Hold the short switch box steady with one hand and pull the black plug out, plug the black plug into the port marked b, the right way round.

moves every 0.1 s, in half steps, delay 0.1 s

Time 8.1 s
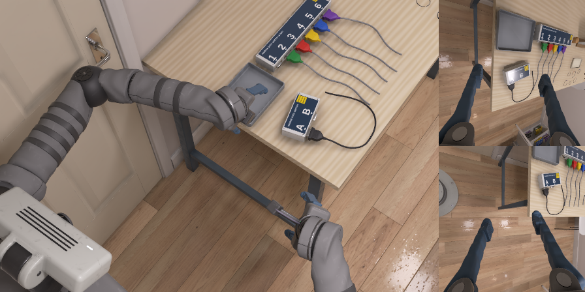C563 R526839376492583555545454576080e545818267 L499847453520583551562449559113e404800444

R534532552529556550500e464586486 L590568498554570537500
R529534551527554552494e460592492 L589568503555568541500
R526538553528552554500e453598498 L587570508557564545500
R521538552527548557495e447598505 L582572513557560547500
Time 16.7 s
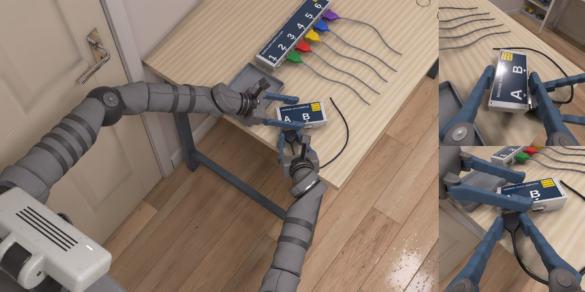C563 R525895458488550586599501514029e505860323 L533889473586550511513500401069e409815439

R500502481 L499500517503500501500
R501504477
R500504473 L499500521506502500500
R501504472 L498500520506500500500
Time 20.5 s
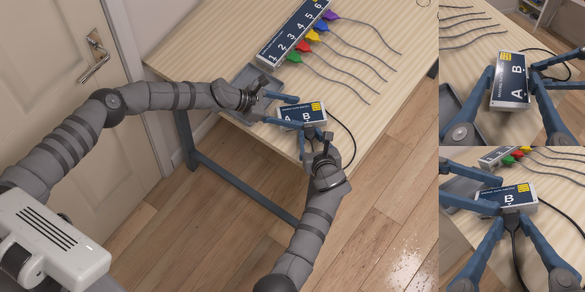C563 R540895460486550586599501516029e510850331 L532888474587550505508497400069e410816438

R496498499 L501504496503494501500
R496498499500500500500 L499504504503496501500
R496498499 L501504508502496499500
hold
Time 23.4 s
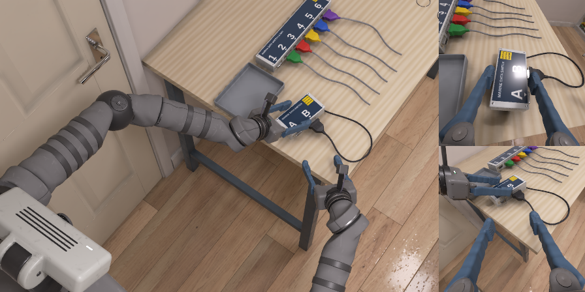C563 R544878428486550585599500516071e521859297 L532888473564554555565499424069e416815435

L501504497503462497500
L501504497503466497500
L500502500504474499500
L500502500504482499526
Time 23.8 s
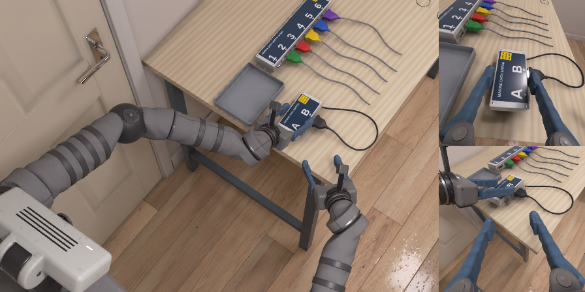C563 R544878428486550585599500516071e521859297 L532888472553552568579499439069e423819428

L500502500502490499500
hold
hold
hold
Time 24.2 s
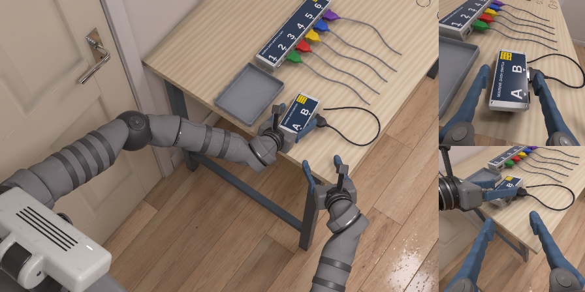C563 R544878428486550585599500516071e521859297 L532889472546550573585499447095e426821425

hold
L500498500
L496480495
L492456488500498500505
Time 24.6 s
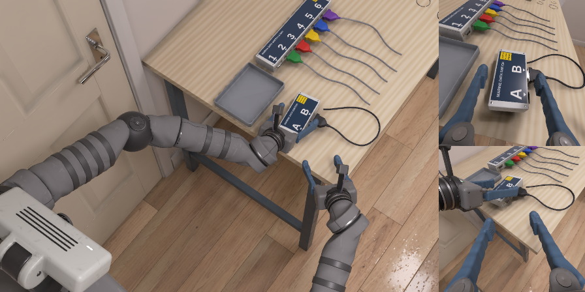C563 R544878428486550585599500516071e521859297 L532889472546550573585499448095e426821424

L482430470
L472414452500500500509e469448541
L464410440
L461416437
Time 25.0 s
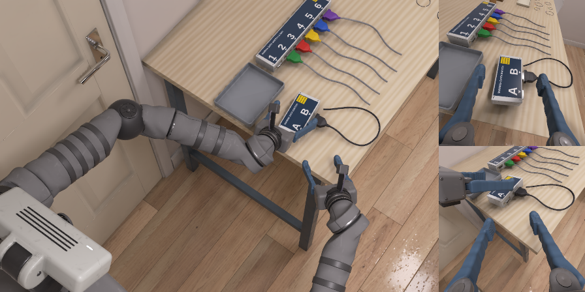C563 R544878428486550585599500516071e521859297 L529876466546550574585499448104e423816430

L466436446
L475452462
L485476480
L495488491
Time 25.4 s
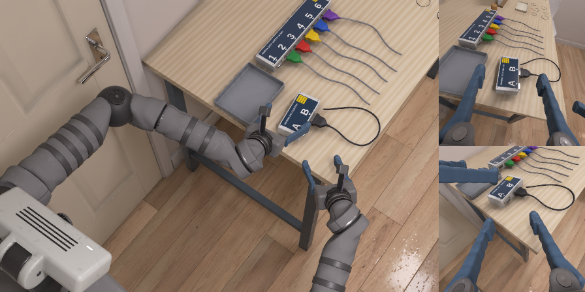C563 R544878428486550585599500516071e521859297 L523865457546550573585499448104e418809435

hold
hold
hold
hold
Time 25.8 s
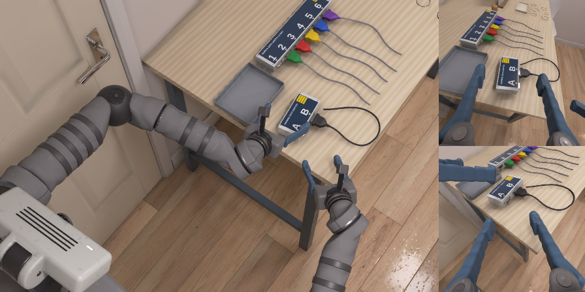C563 R544878428486550585599500516071e521859297 L523864457545550574585499448104e417809435

hold
hold
hold
hold
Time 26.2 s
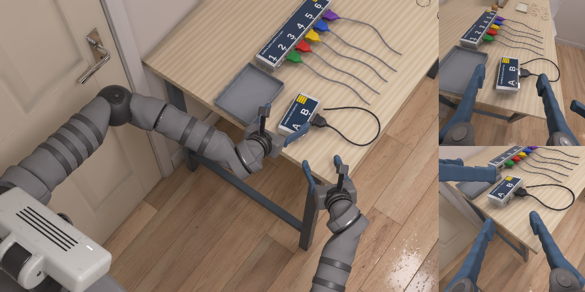C563 R544878428486550585599500516071e521859297 L523864457545550574585499448104e417809435

hold
hold
hold
hold
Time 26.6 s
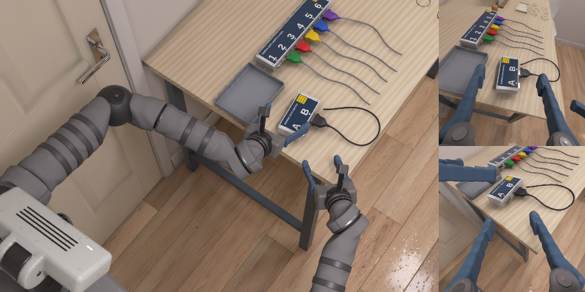C563 R544878428486550585599500516071e521859297 L523864457545550574585499448104e417809435

done
